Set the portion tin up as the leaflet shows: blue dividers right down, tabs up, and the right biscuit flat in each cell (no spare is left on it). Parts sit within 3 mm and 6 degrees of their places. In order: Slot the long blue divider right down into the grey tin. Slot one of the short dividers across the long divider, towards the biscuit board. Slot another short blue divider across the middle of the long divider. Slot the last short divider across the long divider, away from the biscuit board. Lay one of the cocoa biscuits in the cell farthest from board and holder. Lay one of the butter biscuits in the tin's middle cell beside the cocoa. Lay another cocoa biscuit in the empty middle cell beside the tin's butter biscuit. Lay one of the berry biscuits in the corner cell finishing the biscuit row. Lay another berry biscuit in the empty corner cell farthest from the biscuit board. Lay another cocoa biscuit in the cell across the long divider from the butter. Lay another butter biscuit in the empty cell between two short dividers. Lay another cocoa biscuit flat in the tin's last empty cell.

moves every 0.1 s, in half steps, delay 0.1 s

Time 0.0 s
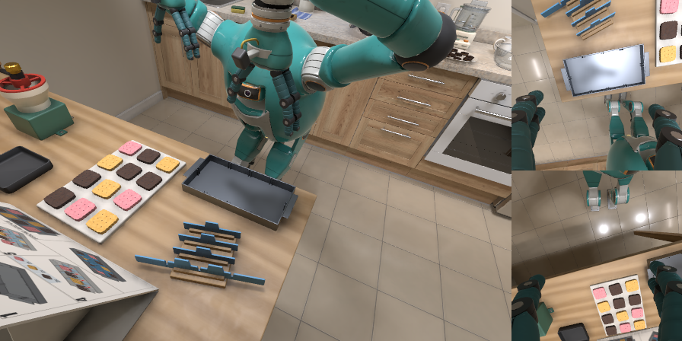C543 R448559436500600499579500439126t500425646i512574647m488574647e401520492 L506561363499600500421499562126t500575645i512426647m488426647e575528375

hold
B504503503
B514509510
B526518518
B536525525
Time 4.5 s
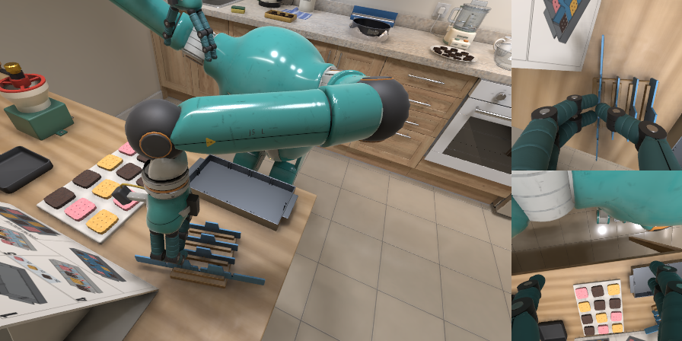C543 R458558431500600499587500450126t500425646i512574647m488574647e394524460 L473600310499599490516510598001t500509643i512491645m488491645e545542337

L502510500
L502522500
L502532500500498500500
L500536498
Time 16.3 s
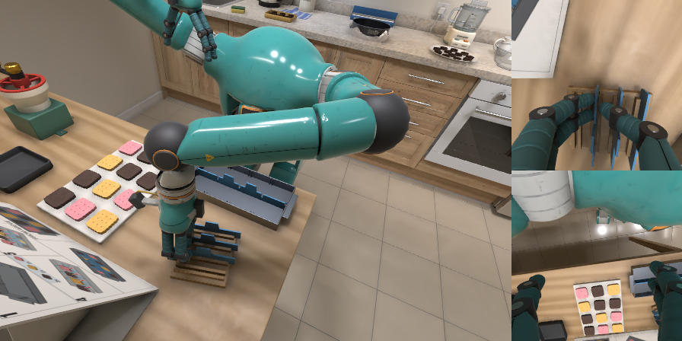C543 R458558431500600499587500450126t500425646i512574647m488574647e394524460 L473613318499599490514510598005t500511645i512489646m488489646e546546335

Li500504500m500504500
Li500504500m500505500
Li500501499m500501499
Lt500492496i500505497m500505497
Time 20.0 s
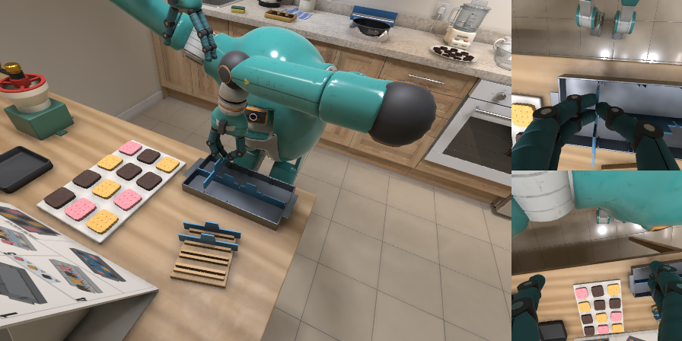C543 R458558431500600499587500450126t500425646i512574647m488574647e394524460 L487607379490599503591510459000t500507644i512493646m488493646e554543335

L500510500498500500500
L500512500498500500500
L500512500
L500512502
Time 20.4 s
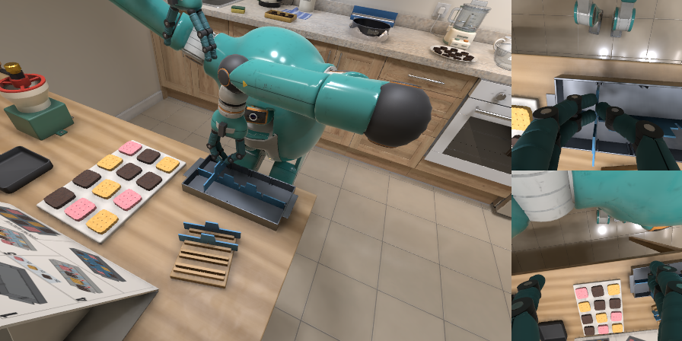C543 R458558431500600499587500450126t500425646i512574647m488574647e394524460 L487609379491600501591509459000t500507644i512493646m488493646e552543335

L500510502e498498500
L500510500
L500510500
L500512500
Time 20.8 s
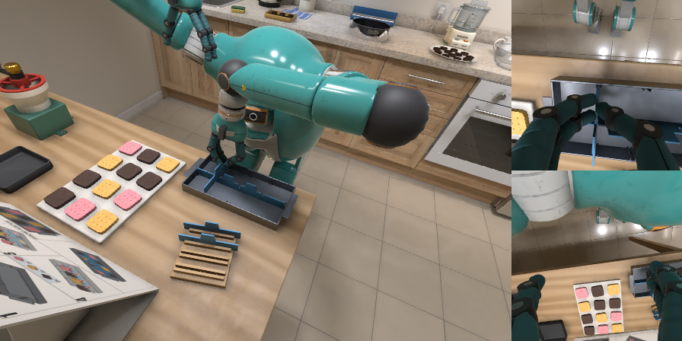C543 R458558431500600499587500450126t500425646i512574647m488574647e394524460 L487612380491600501591509459000t500507644i512493646m488493646e551543335

L500512500
L500512500
L500512500
L500510500
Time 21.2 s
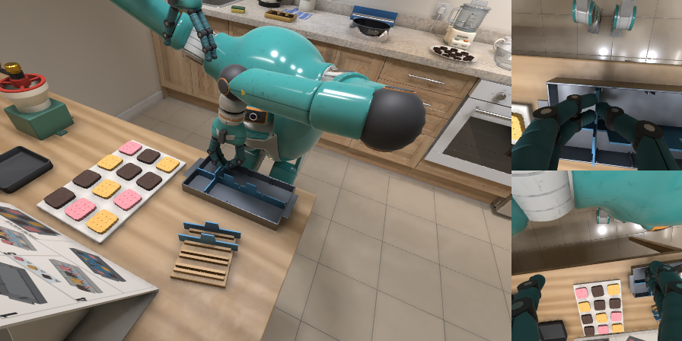C543 R458558431500600499587500450126t500425646i512574647m488574647e394524460 L487614380491600501591509459000t500507644i512493646m488493646e551545335

L500510500
hold
L500500500
hold
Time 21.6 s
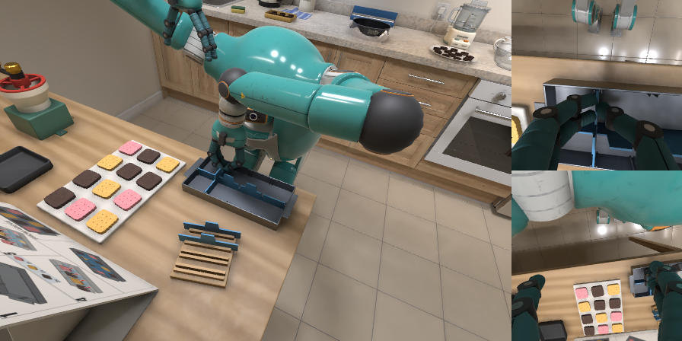C543 R458558431500600499587500450126t500425646i512574647m488574647e394524460 L487616380491600501591509459000t500507644i512493646m488493646e551546334

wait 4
Lt500488494i500509496m500510495
Lt500495497i500504498m500505498
Lt500501500i500499500m500499500
Lt500502500i500498500m500498500
Lt500502500i500497500m500497500
Lt500503500i500497500m500497500
hold
Lt500502500i500498500m500498500
Lt500502500i500498500m500498500
Lt500502501i500498501
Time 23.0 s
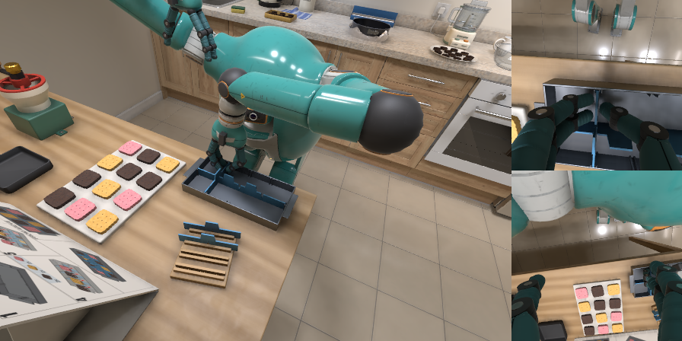C543 R458558431500600499587500450126t500425646i512574647m488574647e394524460 L487616380491600501591509459008t500513645i512488646m488488646e551546334

Lt500502501m500498501
L500490500
L500476500
L500456496500502500500t500501500
L501440490500506500500
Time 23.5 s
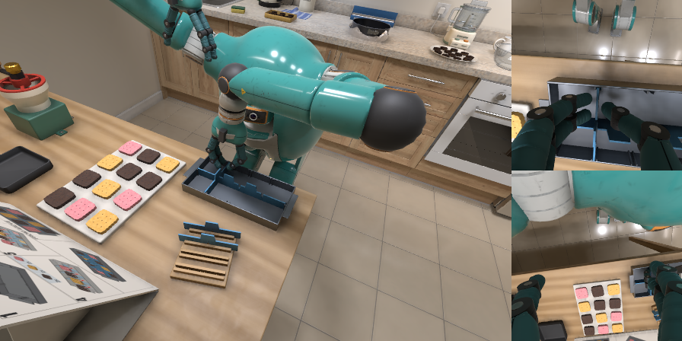C543 R458558431500600499587500450126t500425646i512574647m488574647e394524460 L487612380491600501591509459011t500514645i512486647m488486647e551545335

L505444467500520500500
L507466441502540500500
L509486425502552498500
L511492419502554498500
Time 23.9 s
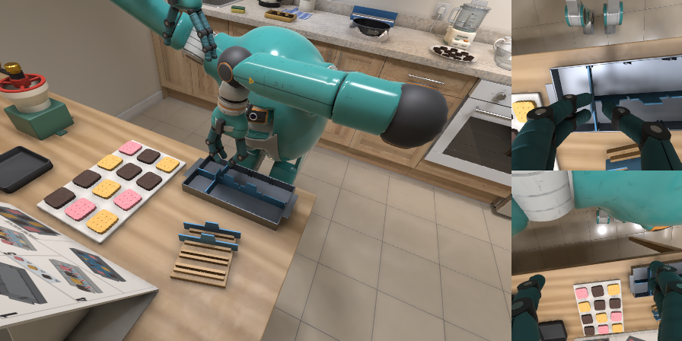C543 R458558431500600499587500450126t500425646i512574647m488574647e394524460 L488602371491600504580509441012t500515645i512486647m488486647e558543335

L511494419502554500500e536516497
L511494421502556500500
L511494421500556500500
L509494421500554500500
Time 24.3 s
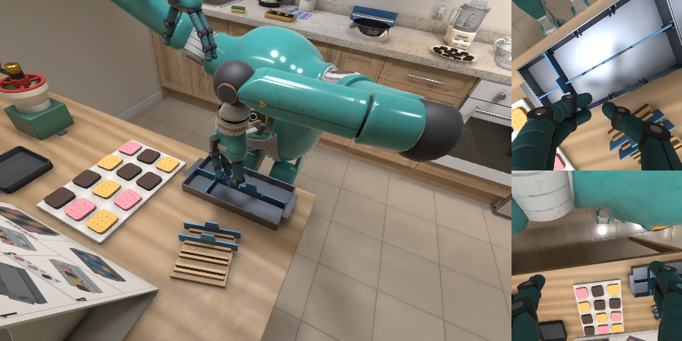C543 R458558431500600499587500450126t500425646i512574647m488574647e394524460 L491601354494599508551510414012t500515645i512486647m488486647e566547334

L511494421500554500500
L511494421500556500500
L509498427500554498500
L506504437500550498500
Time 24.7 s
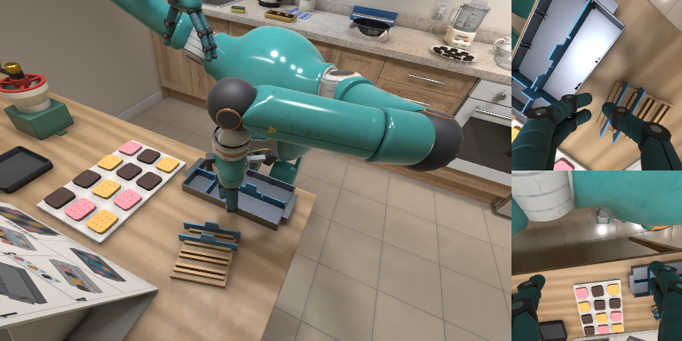C543 R458558431500600499587500450126t500425646i512574647m488574647e394524460 L493599337498599511513511401012t500515645i512486647m488486647e568552333

L504512457500540500500e494504499
L502518480498528500500e496504498
L499514494498516500500
hold
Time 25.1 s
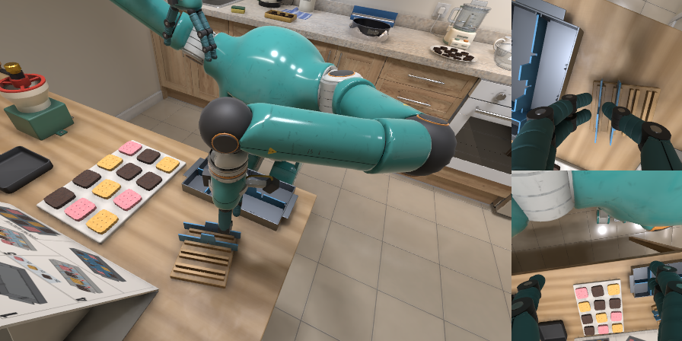C543 R458558431500600499587500450126t500425646i512574647m488574647e394524460 L494602329501599510487511401012t500515645i512486647m488486647e566554332

hold
hold
L502514500500502500500
L504528498
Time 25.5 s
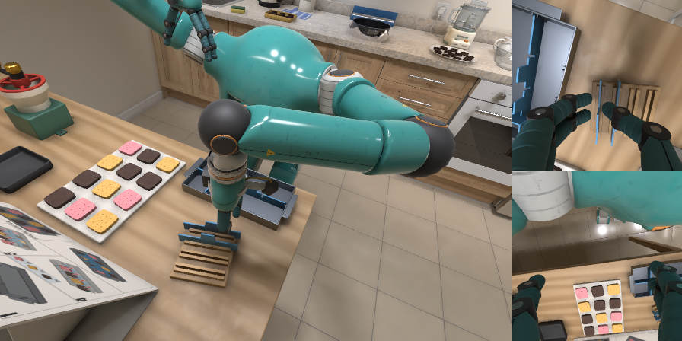C543 R458558431500600499587500450126t500425646i512574647m488574647e394524460 L494603329501599510486510402012t500515645i512486647m488486647e566554332

L504536498
L500536500
L500532500
L500526500
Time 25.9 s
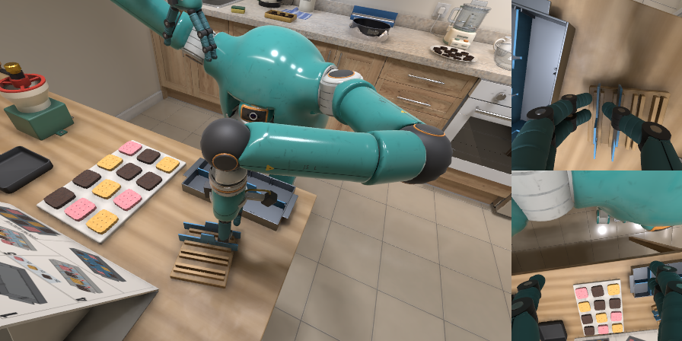C543 R458558431500600499587500450126t500425646i512574647m488574647e394524460 L494610329502599510485511402012t500515645i512486647m488486647e567557331

L500516500
hold
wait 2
Lt500495500i500505500m500506500
hold
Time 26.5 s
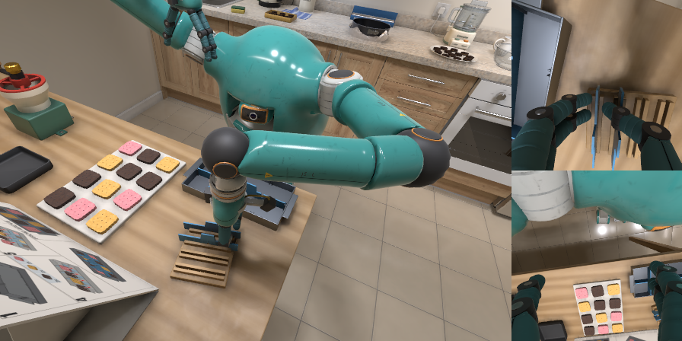C543 R458558431500600499587500450126t500425646i512574647m488574647e394524460 L494613329502599510485511402012t500515645i512486647m488486647e567559331

Lt500495500i500506500m500506500
Lt500495500i500506500m500506500
Lt500495500i500505500
Lt500497498i500503498m500503498
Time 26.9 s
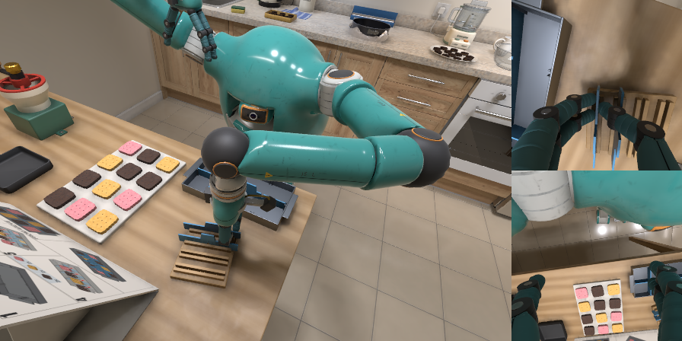C543 R458558431500600499587500450126t500425646i512574647m488574647e394524460 L494613329502599510485511402001t500510646i512492647m488492647e567559331

Lt500491495i500507496m500507496
Lt500486492i500511494m500512494
L500494500t500485492m500512494
L500480500i500512495m500512494
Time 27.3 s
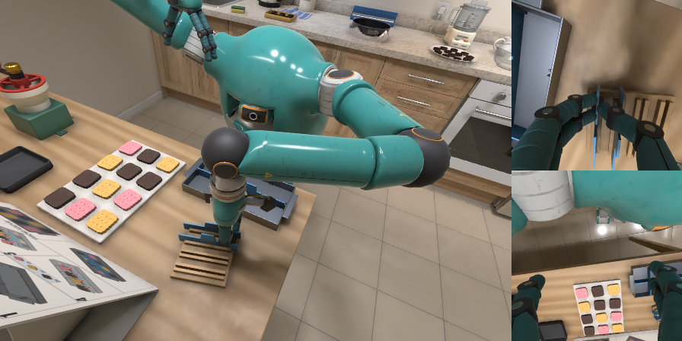C543 R458558431500600499587500450126t500425646i512574647m488574647e394524460 L494613329502599510485511402000t500509645i512493646m488493647e567559331

L500460500
L500440500e497468506
L501436514500490500500
L506446540500470500500
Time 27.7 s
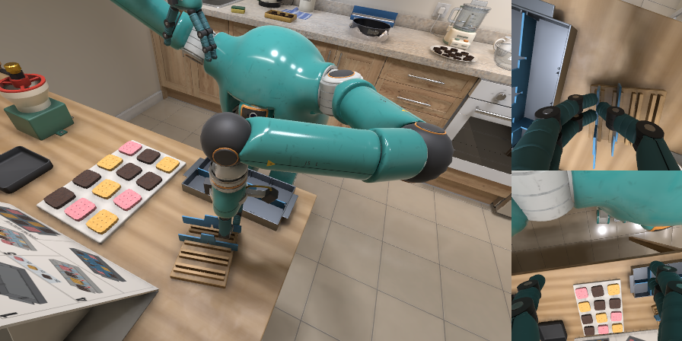C543 R458558431500600499587500450126t500425646i512574647m488574647e394524460 L494605329502599510485511402000t500508645i512494646m488494646e566555331

L511466559500456500500
L514488569500448500500
L515504575500444500500
L513508577500442500500e523486508
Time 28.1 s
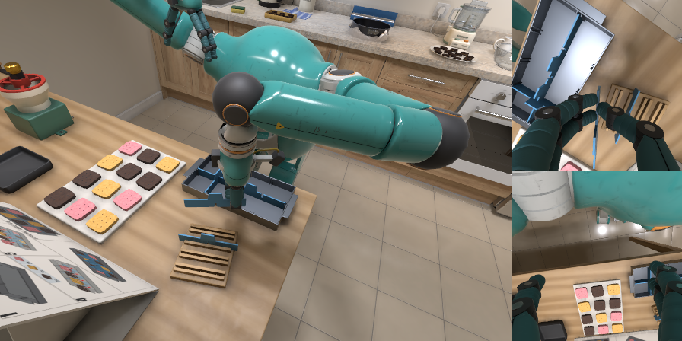C543 R458558431500600499587500450126t500425646i512574647m488574647e394524460 L496598340498599510514510401000t500508645i512494646m488494646e570551333

L513508577502442500500e519480510
L513506577502442500500
L515506577502442500500
L513506577502442500500
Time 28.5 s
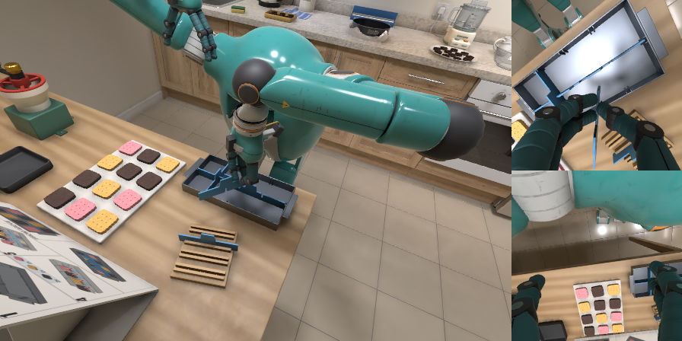C543 R458558431500600499587500450126t500425646i512574647m488574647e394524460 L499599356494599508553510416000t500508645i512494646m488494646e575547335

L512514569502444500500
L509522555500446500500
L507526537500454500500
L504526518502468500500e496496500
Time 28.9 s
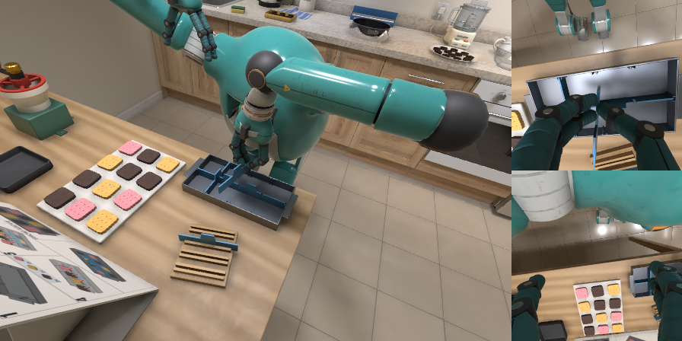C543 R458558431500600499587500450126t500425646i512574647m488574647e394524460 L502602371491599505582510444000t500508645i512494646m488494646e574544336

L501520506502480500500
hold
L500502500
hold
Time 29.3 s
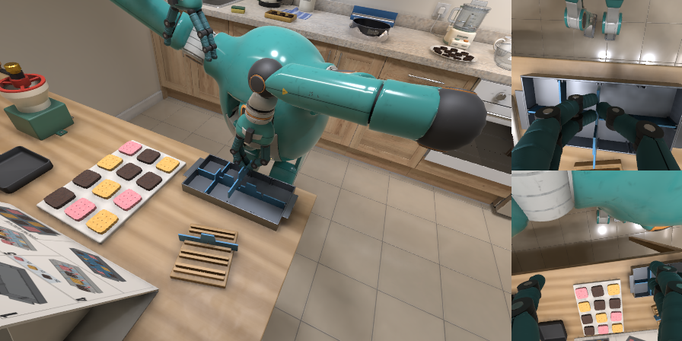C543 R458558431500600499587500450126t500425646i512574647m488574647e394524460 L502607373490599504591511459000t500508645i512494646m488494646e573544336

hold
L500502500
L500508498
L498512498
L498512500
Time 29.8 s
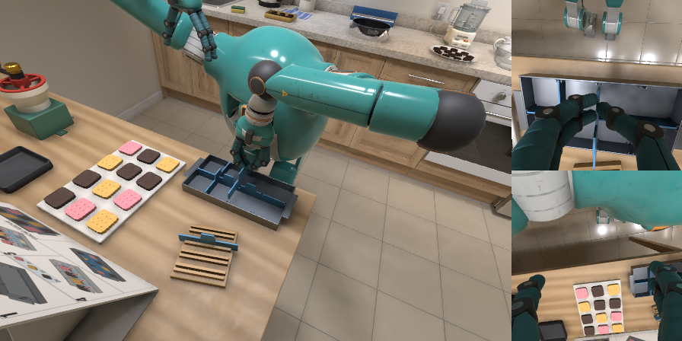C543 R458558431500600499587500450126t500425646i512574647m488574647e394524460 L502608373490599505590511459000t500508645i512494646m488494646e573544336

L498510500
L500512500
L500512500
L500512500
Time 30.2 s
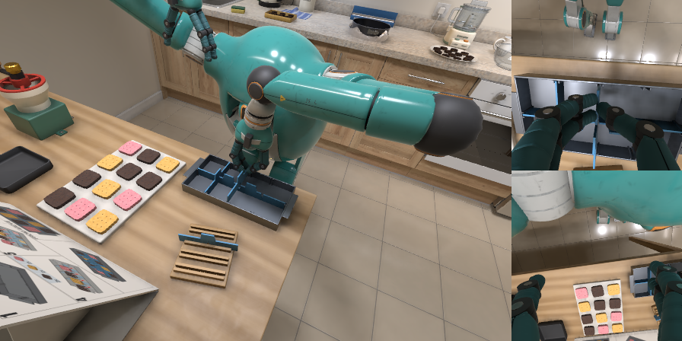C543 R458558431500600499587500450126t500425646i512574647m488574647e394524460 L502610373490599505591511459000t500508645i512494646m488494646e572546335

L500510500
L500510500
L500512500
L500512500
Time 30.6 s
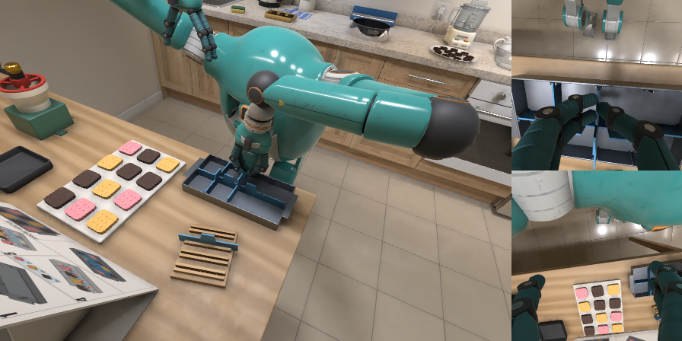C543 R458558431500600499587500450126t500425646i512574647m488574647e394524460 L502612373490599504590511459000t500508645i512494646m488494646e572547335

L500512500
L500512500
L500510500
L500510500
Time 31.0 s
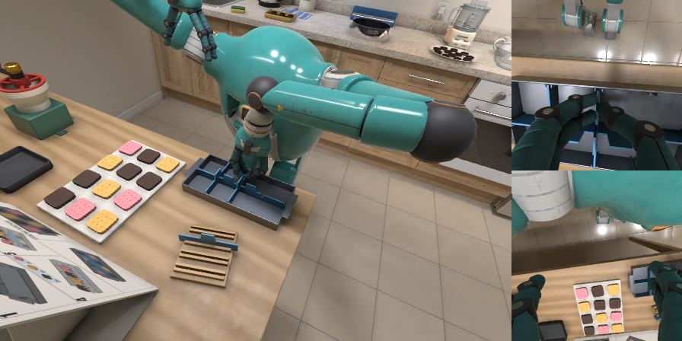C543 R458558431500600499587500450126t500425646i512574647m488574647e394524460 L502615373490599504590511459000t500508645i512494646m488494646e571548334

L500508500
hold
L500500500
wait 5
Lt500493497i500506497m500506498
Lt500501500i500501500m500501500
Lt500501500i500499500m500499500
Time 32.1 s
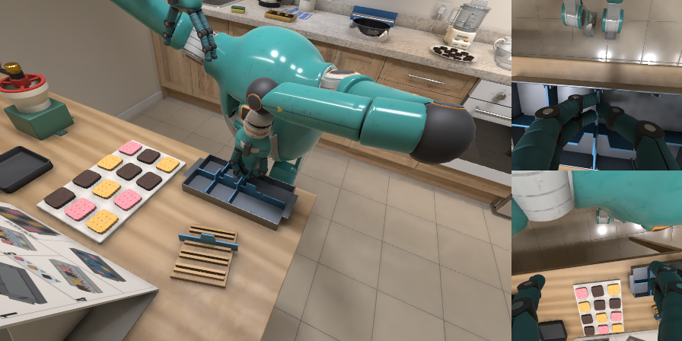C543 R458558431500600499587500450126t500425646i512574647m488574647e394524460 L501616373490599504590511459000t500508645i512493646m488494646e571549334

Lt500502500i500497500m500497500
Lt500503500i500496500m500496500
Lt500504500i500496500m500496500
Lt500502500i500496500m500496500
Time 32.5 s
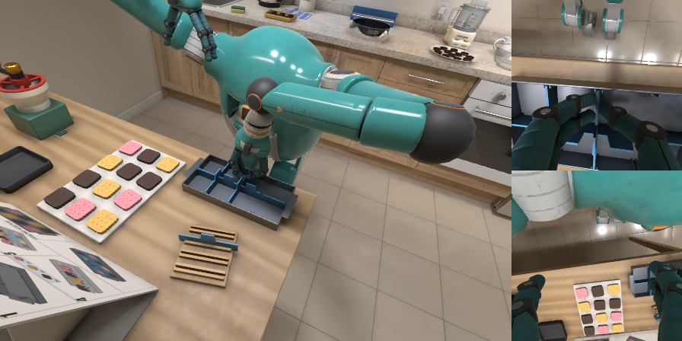C543 R458558431500600499587500450126t500425646i512574647m488574647e394524460 L502616373490599504590511459003t500511645i512491647m488491647e571549334

Lt500501500i500497500m500497500
Lt500501500
hold
Li500499500m500499500
hold
L500492500
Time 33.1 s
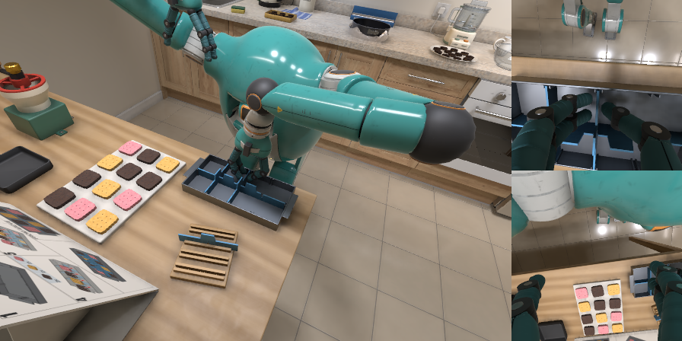C543 R458558431500600499587500450126t500425646i512574647m488574647e394524460 L501616373490599504590511459011t500514645i512486647m488487647e571549334

L500478500
L500456496498496500500
L495436490498490500500
L488442477500476500500
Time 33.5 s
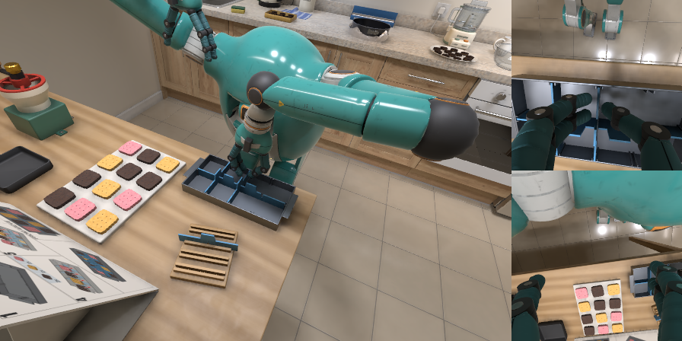C543 R458558431500600499587500450126t500425646i512574647m488574647e394524460 L501611373490599504591511460011t500514645i512486647m488486647e572546335

L476466460500458500500
L469486447500446500500
L469494443500442500500e488492501
L469496443500442500500e486492501
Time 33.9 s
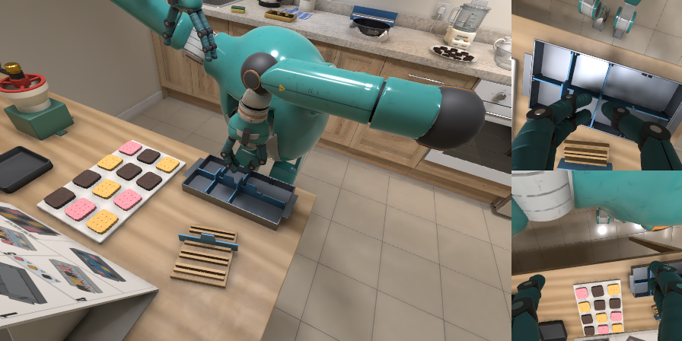C543 R458558431500600499587500450126t500425646i512574647m488574647e394524460 L497602365489599501598511486011t500514645i512486647m488486647e572543336

L467496445498442500500e482492500
L469496445498442500500
L469494443498442500500
L469496443500442500500
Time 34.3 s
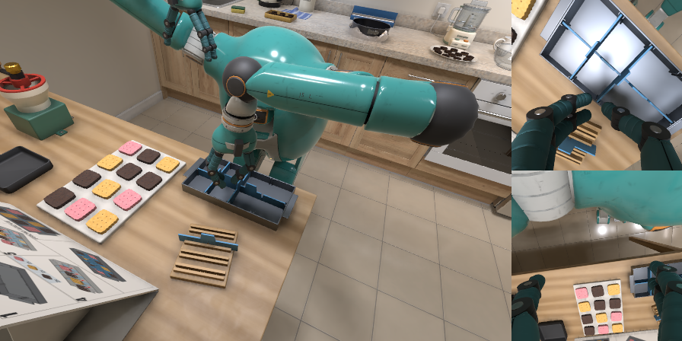C543 R458558431500600499587500450126t500425646i512574647m488574647e394524460 L490601353490599497595511529011t500514645i512486647m488486647e568542336

L467496445500442500500
L467496445498442500500
L467494445498442500500e468490503
L469494443498442500500
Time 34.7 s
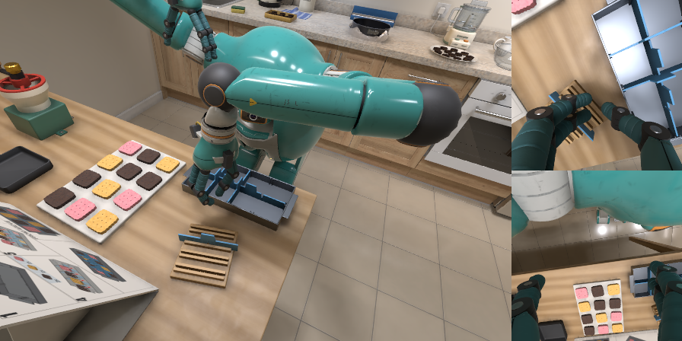C543 R458558431500600499587500450126t500425646i512574647m488574647e394524460 L483600341492599493574510566011t500514645i512486647m488486647e561542335

L469494443498444500500
L471500448498444500500
L474506456498446502500
L481512468498454502500
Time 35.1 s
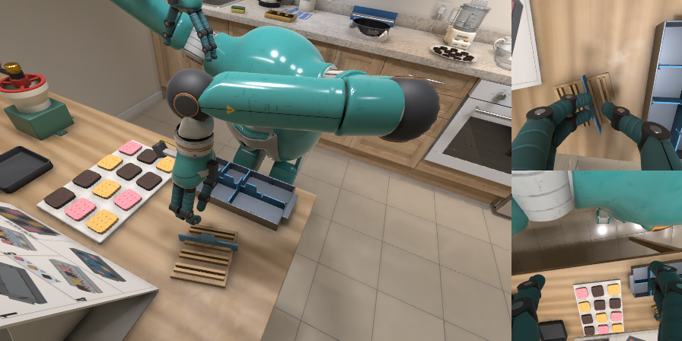C543 R458558431500600499587500450126t500425646i512574647m488574647e394524460 L477599329496599490540510591011t500514645i512486647m488486647e553541336

L490516483500466500500
L497514494500480500500
L500508500
hold
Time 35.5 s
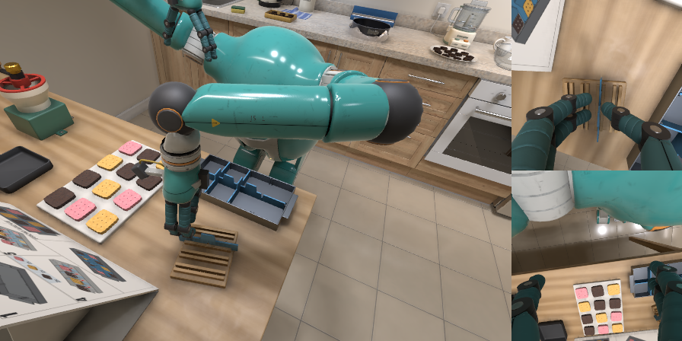C543 R458558431500600499587500450126t500425646i512574647m488574647e394524460 L474602324498599490514510598011t500514645i512486647m488486647e549543336

hold
hold
L498514500e498500500
L496528502500502500500e492504499
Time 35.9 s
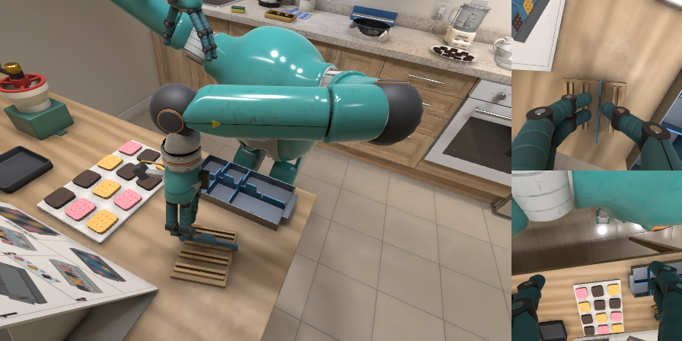C543 R458558431500600499587500450126t500425646i512574647m488574647e394524460 L474602324498599490514511598011t500514645i512486647m488486647e549543336

L496536502
L498536502
L500534502
L502528500
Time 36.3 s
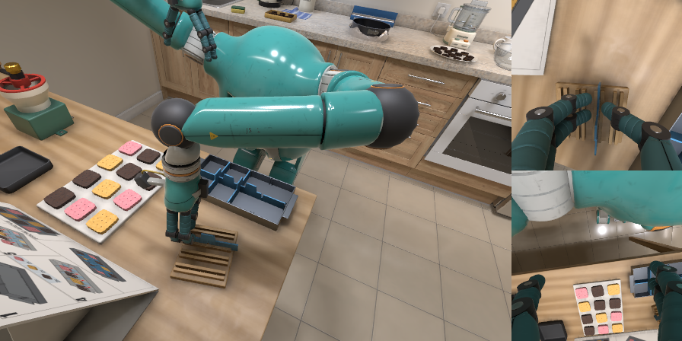C543 R458558431500600499587500450126t500425646i512574647m488574647e394524460 L474609325498599490515511598011t500514645i512486647m488486647e548545335

L502516500
L500506500
hold
L500500500
Lt500497501i500504500m500504500
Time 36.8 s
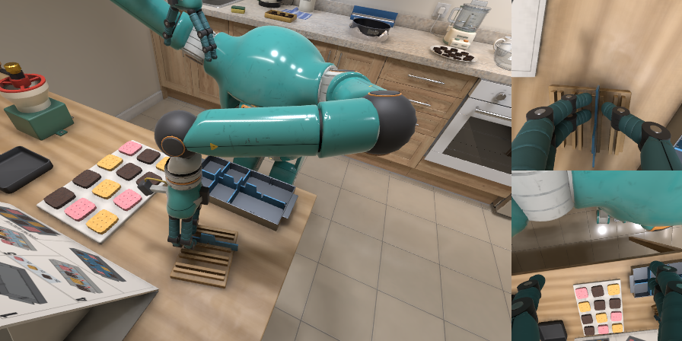C543 R458558431500600499587500450126t500425646i512574647m488574647e394524460 L474613325498599489515511598011t500514645i512486647m488486647e548546334

Lt500496501i500505500m500505500
Lt500496500i500505500m500505500
Lt500494500i500505500m500505500
L500498500t500494500i500505500m500505500
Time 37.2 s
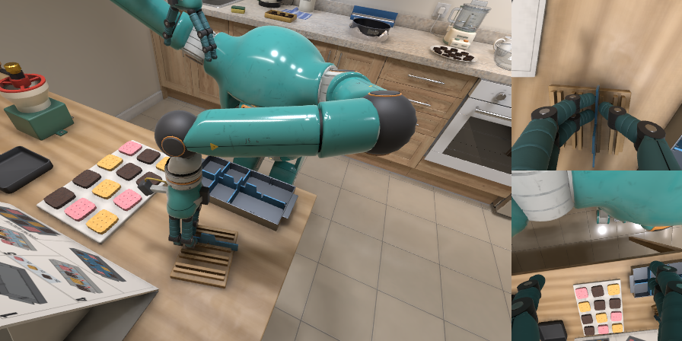C543 R458558431500600499587500450126t500425646i512574647m488574647e394524460 L474613325498599490515511598003t500511646i512491647m488491647e548546334

L500486500t500498499i500502499m500502499
L500472500t500493495i500507496m500507496
L500452502500496500500t500487492i500511494m500511494
L503438510500490498500t500485492i500511495m500511495
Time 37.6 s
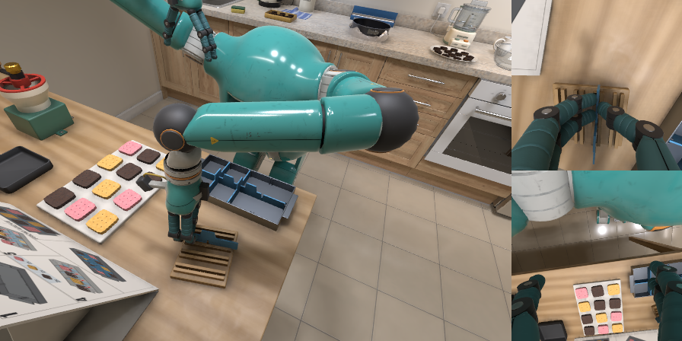C543 R458558431500600499587500450126t500425646i512574647m488574647e394524460 L474609325498599490515511598000t500509645i512493646m488493646e549545335

L509428531500474498500e504456518
L517426551500456500500e508448521
L524428560498446500500m500511495
L528434562498444500500
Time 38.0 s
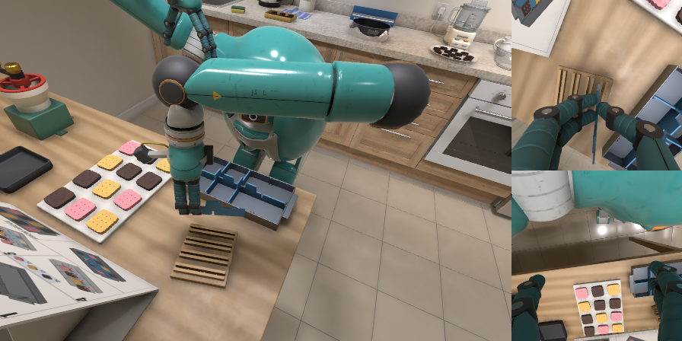C543 R458558431500600499587500450126t500425646i512574647m488574647e394524460 L477594333501599489491511599000t500508645i512493646m488493646e550537338

L544456558500444498500
L559480553502444498500
L572510544502444500500e557486507
L577530533500444500500e563494504
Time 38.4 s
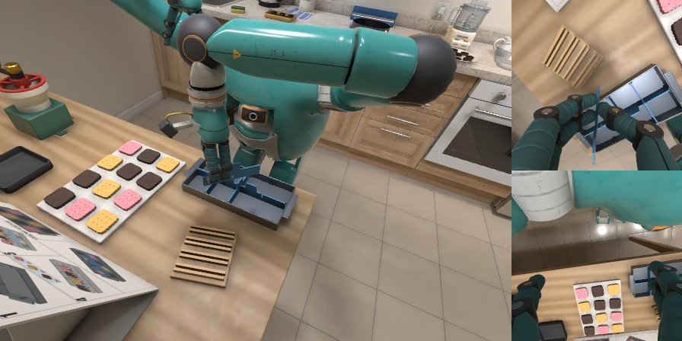C543 R458558431500600499587500450126t500425646i512574647m488574647e394524460 L487586345505599490452511587000t500508645i512493646m488493646e556529341

L578548519500444500500e564506500
L573558511500444500500
L563562506500448498500
L549558504502454498500
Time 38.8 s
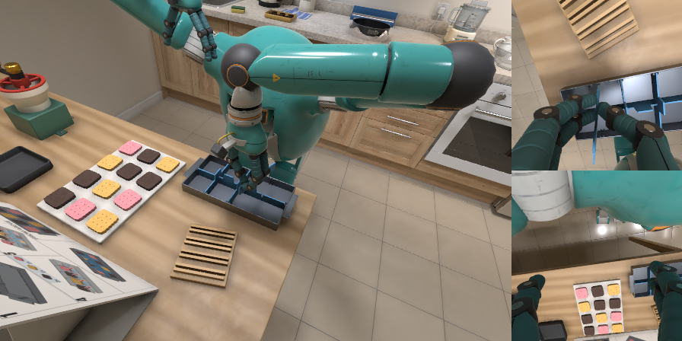C543 R458558431500600499587500450126t500425646i512574647m488574647e394524460 L503597349508599492421511561000t500508645i512493646m488493646e570530342

L528546501500466500500
L510534501500478500500
L502518500
hold
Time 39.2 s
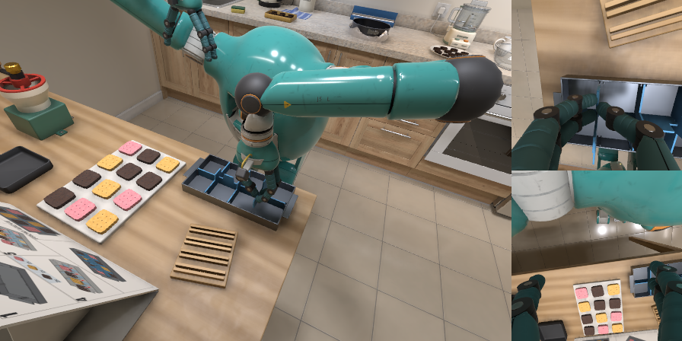C543 R458558431500600499587500450126t500425646i512574647m488574647e394524460 L508606349510599495410511542000t500508645i512493646m488493646e574534340

L500500500500500500500
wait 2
L498504500504500502500
L498508500508498501500
L500508500508498501500
L500508500506498501500
